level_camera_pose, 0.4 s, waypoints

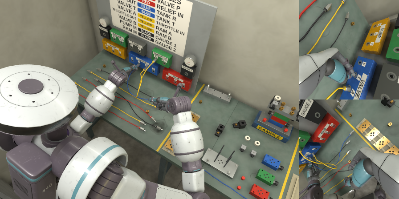R 40 1062 768, -80 36 48, 48 86 16, 16, tips 22 33 153, 23 84 155, 8 54 92. L -82 1164 1129, 71 12 69, 45 -84 -31, 0, tips 22 -56 150, 34 -64 155, 8 -60 150. Base. Camera 2067, 1 80 59, 100 -2 0
R510765442420536548548586516016t500500500i500500500m500500500 L480791532571512569545416469000t500500500i500500500m500500500 B500500500

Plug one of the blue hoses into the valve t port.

R510766442420536548548586516015 L481791533570516570555426462000t501497499i498506498m500498502
